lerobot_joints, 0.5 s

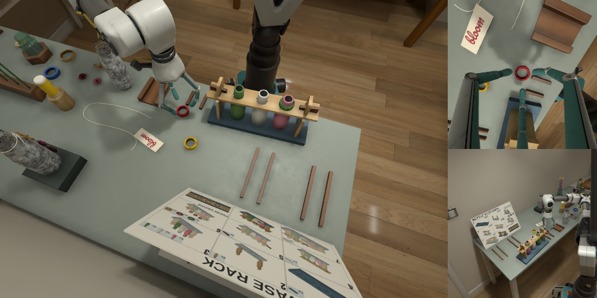R joints 113 88 -92 122 -85 98 70, 399 -362 48, 0 0 -100, -82 58 0, 54, tips 0 -34 200, 28 16 200, -29 17 200. Torso joints 198. Base. Camera 846 -239 656, -41 1 -91, 7 100 -2
{"j1.pos": 113.1, "j2.pos": 87.8, "j3.pos": -92.1, "j4.pos": 122.1, "j5.pos": -84.8, "j6.pos": 97.6, "j7.pos": 69.9, "grip.pos": 31, "thumb_x.pos": 0.0, "thumb_y.pos": -33.6, "thumb_z.pos": 199.9, "index_x.pos": 28.5, "index_y.pos": 16.5, "index_z.pos": 199.7, "middle_x.pos": -28.8, "middle_y.pos": 16.8, "middle_z.pos": 199.6, "t1.pos": 197.7, "forward.pos": 0.0, "left.pos": 0.0, "turn_left.pos": 0.0}

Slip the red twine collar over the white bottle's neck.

{"j1.pos": 110.4, "j2.pos": 88.1, "j3.pos": -93.6, "j4.pos": 122.9, "j5.pos": -87.5, "j6.pos": 94.4, "j7.pos": 70.6, "grip.pos": 31, "thumb_x.pos": 0.0, "thumb_y.pos": -33.7, "thumb_z.pos": 199.9, "index_x.pos": 28.5, "index_y.pos": 16.1, "index_z.pos": 199.6, "middle_x.pos": -28.5, "middle_y.pos": 16.4, "middle_z.pos": 199.9, "t1.pos": 197.7, "forward.pos": 0.0, "left.pos": -0.2, "turn_left.pos": 0.0}
